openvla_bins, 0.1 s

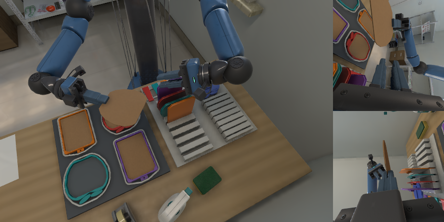R -199 -33 567, 96 26 -10, -8 60 79, 1. L -12 -97 568, -92 6 40, -27 -82 -51, 16. Base. Camera 741, 0 -49 -87

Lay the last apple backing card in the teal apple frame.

118 148 133 143 129 150 0 129 127 136 116 151 125 55 128 128 128
